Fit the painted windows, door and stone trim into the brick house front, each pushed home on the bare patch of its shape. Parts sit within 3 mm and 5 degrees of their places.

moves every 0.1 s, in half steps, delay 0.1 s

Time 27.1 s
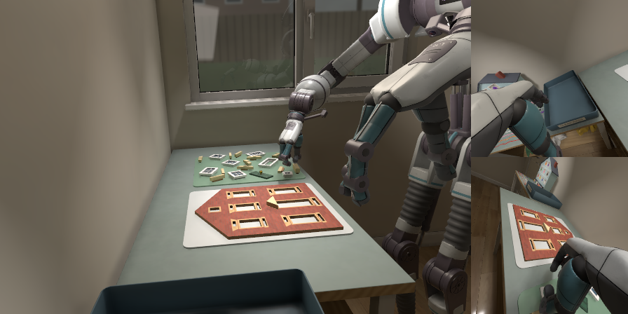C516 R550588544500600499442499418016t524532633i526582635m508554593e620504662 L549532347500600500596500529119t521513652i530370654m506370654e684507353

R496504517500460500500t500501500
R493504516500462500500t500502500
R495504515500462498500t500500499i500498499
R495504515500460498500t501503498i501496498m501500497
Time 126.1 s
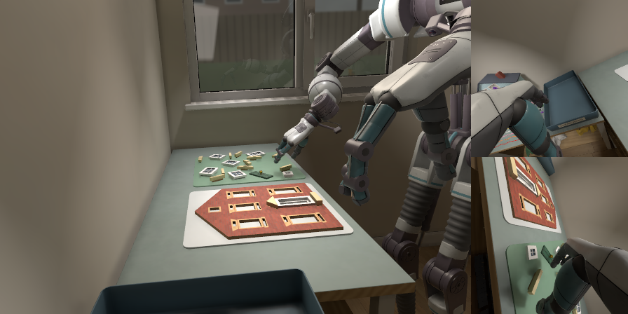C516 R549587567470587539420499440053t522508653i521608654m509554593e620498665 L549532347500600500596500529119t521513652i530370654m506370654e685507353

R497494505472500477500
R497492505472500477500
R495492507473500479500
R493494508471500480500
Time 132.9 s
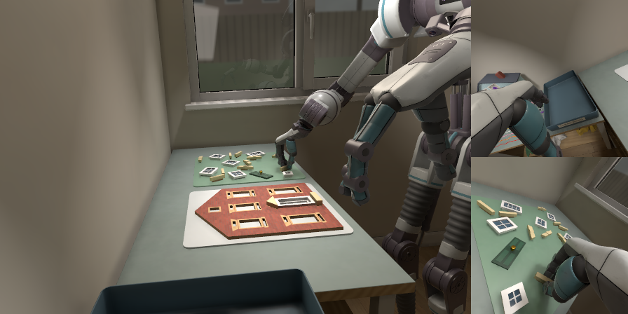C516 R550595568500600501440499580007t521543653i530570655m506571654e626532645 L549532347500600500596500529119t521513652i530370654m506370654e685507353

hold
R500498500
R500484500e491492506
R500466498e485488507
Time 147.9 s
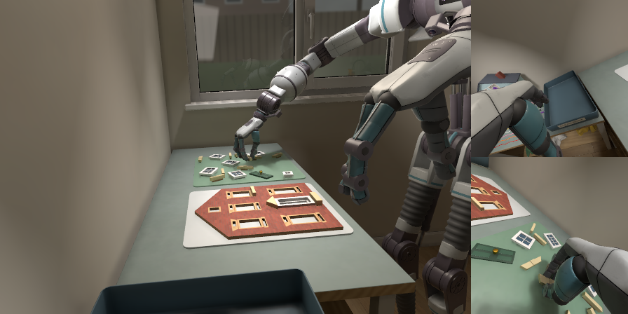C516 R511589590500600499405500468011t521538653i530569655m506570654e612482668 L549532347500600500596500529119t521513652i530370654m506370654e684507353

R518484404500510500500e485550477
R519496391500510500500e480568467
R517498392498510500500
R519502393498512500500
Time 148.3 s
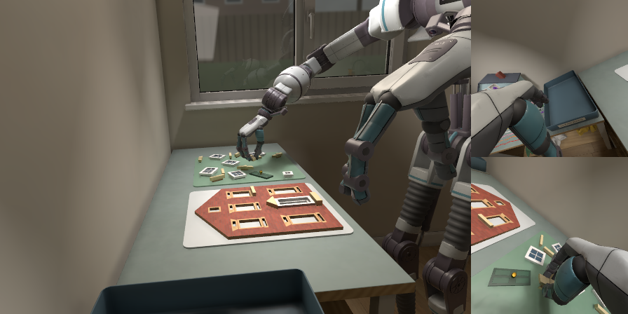C516 R514586570500600499403500475011t521538653i530569655m506570654e609490664 L549532347500600500596500529119t521513652i530370654m506370654e685507353

R519502393500512502500
R519500391500512502500
R519500391500510500500
R519500393500510500500t503519494i499489496m500495498e474580428
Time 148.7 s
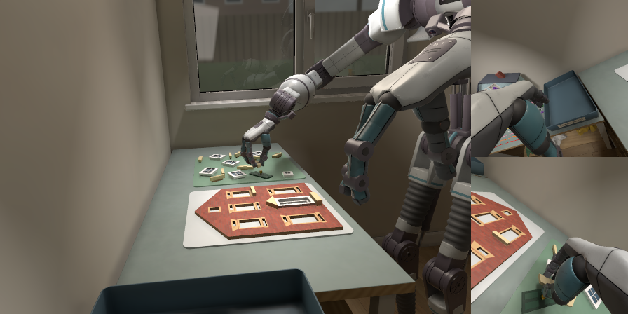C516 R518586549499600498401499483011t521538653i530569655m506570654e605508653 L549532347500600500596500529119t521513652i530370654m506370654e684507353

R519500393500512500500e472578422
R519502393500512502500e475576415
R521502391500510502500e478576409
R519500391500510502500e477570405
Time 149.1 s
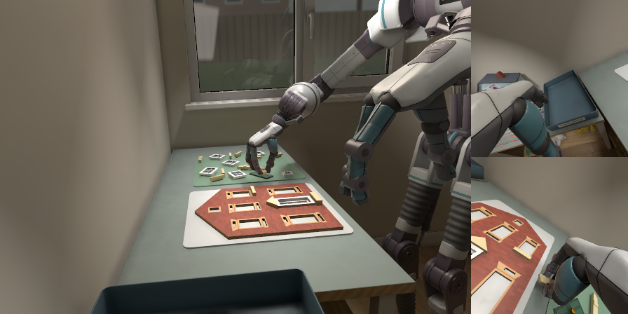C516 R522586527499600498400499491011t521539653i530569655m505570655e600524638 L549532347500600500596500529119t521513652i530370654m506370654e684507353

R520506395500510500500e481566404
R515514411500510500500e487554415
R512522432500508500500e493542432
R507526459e501526459
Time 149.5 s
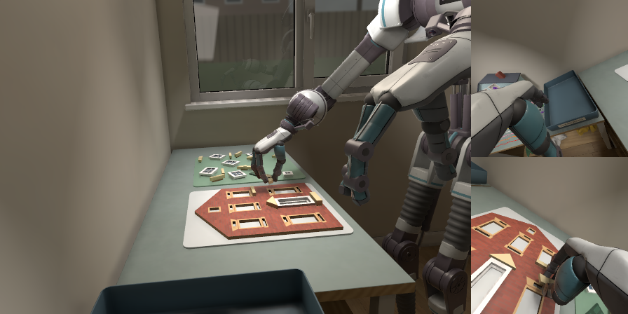C516 R525588505499600498400499499011t521539653i530569655m505570655e596539615 L549532346500600500596500529119t521513652i530370654m506370654e684507353

R504524483e504514483
R499512496498500502500e503504497
hold
hold
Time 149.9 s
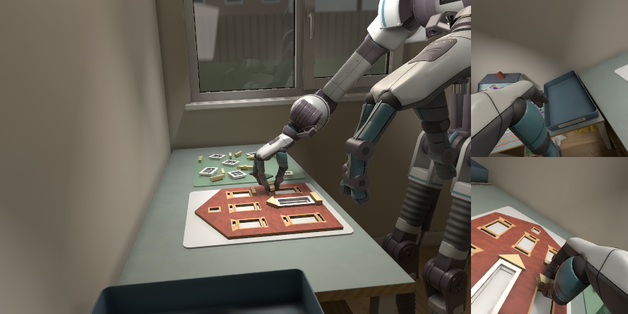C516 R526591503498600498400498499011t521539653i530569655m505570655e596541613 L549532347500600500596500529119t521513652i530370654m506370654e685507353

hold
hold
hold
hold
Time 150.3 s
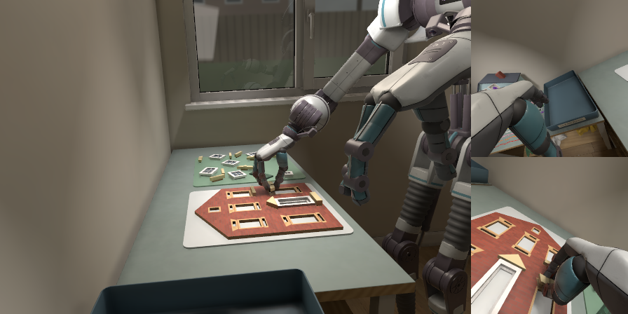C516 R526591503498600498400498499011t521539653i530569655m505570655e596541613 L549532347500600500596500529119t521513652i530370654m506370654e685507353

hold
R502502502
R502506502500500498500
R502508502
R498508502
R497508503
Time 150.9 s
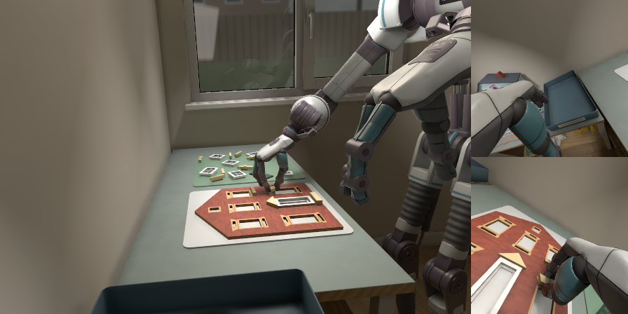C516 R526592503499600498400499499011t521539653i530569655m505570655e597541613 L549532347500600500596500529119t521513652i530370654m506370654e685507353

R496506501
R496506501
R498506500500498500500
R498506502
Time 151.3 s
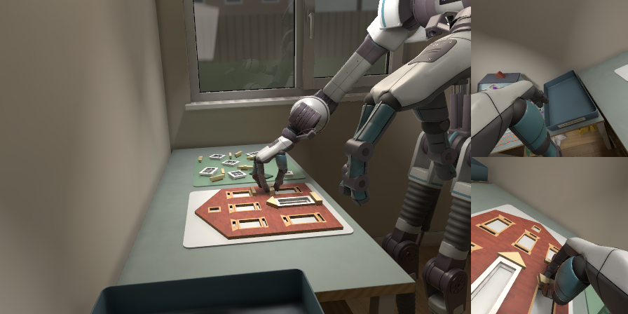C516 R525594504499600498400499499011t521539653i530569655m505570655e597541613 L549532347500600500596500529119t521513652i530370654m506370654e685507353

R498508502
R500508500
R500500500
hold
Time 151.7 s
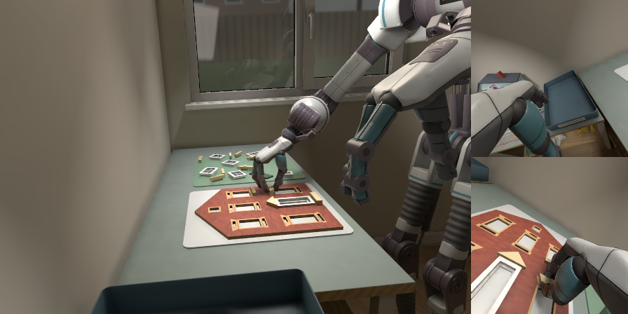C516 R525594504499600498400499498011t521539653i530569655m505570655e597541613 L550532347500600500596500529119t521513652i530370654m506370654e685507353

hold
hold
hold
hold
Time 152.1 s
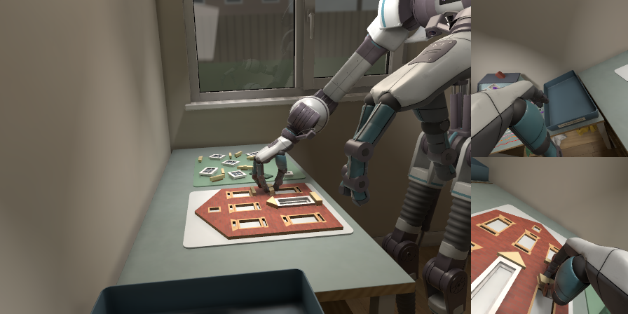C516 R525594504499600498400499498011t521539653i530569655m505570655e597541614 L549532347500600500596500529119t521513652i530370654m506370654e684507353

hold
R500498498500500502500
R502498498499498504500
hold
R500502500500500502500
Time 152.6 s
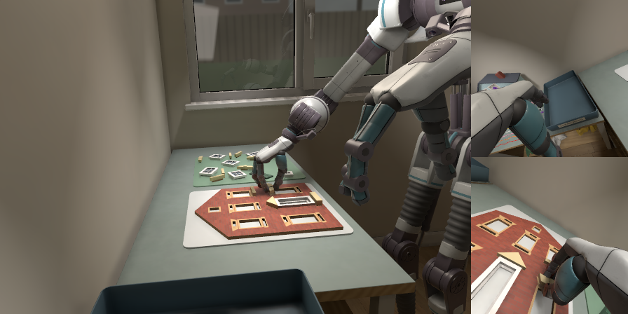C516 R525593503497600498400497498011t521539653i530569655m505570655e597541614 L549532347500600500596500529119t521513652i530370654m506370654e685507353

R498502500
R496502501
hold
R498500502
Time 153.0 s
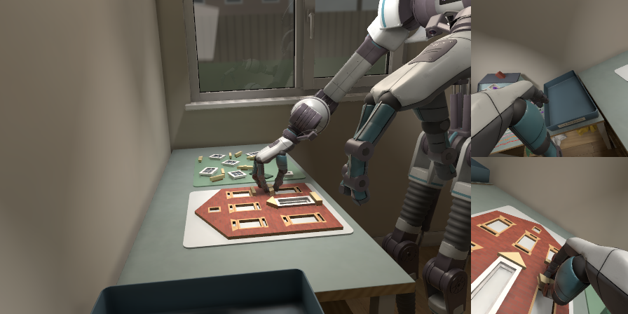C516 R525594503497600498400497498011t521539653i530569655m505570655e597541614 L549532347500600500596500529119t521513652i530370654m506370654e685507353

R500502502
R500504500
hold
hold
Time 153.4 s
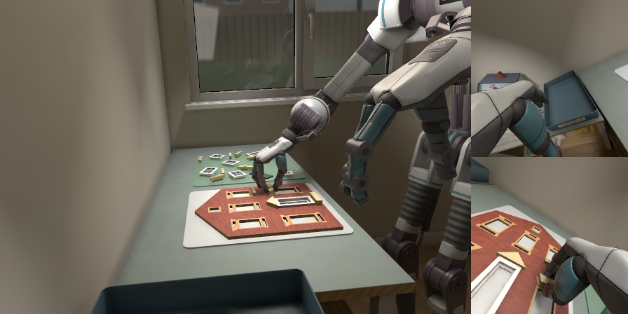C516 R525594504497600498400497498011t521539653i530569655m505570655e597541614 L549532347500600500596500529119t521513652i530370654m506370654e685507353

R500502500
hold
hold
Rt502511497i499492497m501497498
R500500500t500502500i500499500m500499500
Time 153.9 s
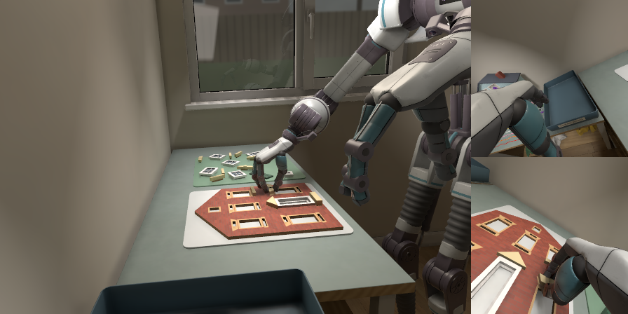C516 R525594503497600498400497498011t521539653i530569655m505570655e597541614 L549532347500600500596500529119t521513652i530370654m506370654e685507353

Rt500499500i500501500m500501500
hold
Rt500500499i500501500m500501500
Rt500499500m500501500
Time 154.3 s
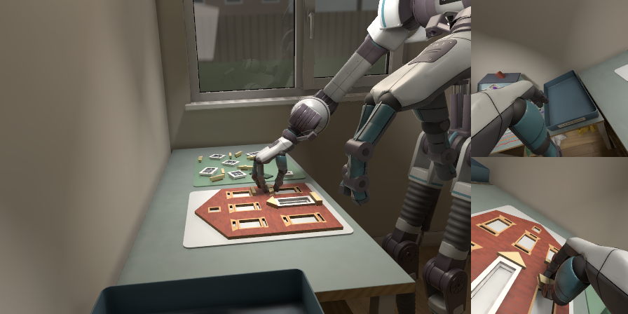C516 R525594503497600498400497498014t521537653i530571655m505572655e597541614 L549532347500600500596500529119t521513652i530370654m506370654e685507353

Rt500496500i500504500m500504500
Rt500495500i500508499m500508500
Rt500497500i500508499m500507500
Rt501500500m500504500
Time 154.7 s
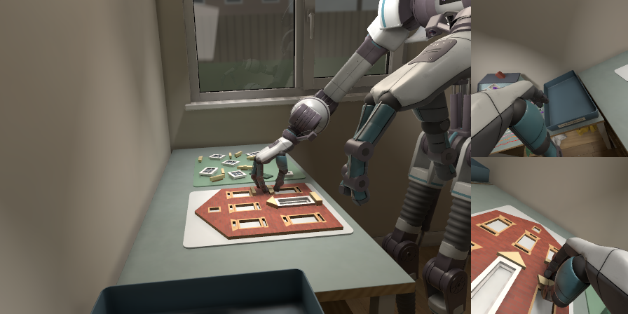C516 R525594504497600498400497498021t521534653i530575655m505576655e597541614 L549532347500600500596500529119t521513652i530370654m506370654e685507353

Rt500502500i500502500
Rt500503500
R500498500t500503500
R500496500i500499500
R500490500500500498500
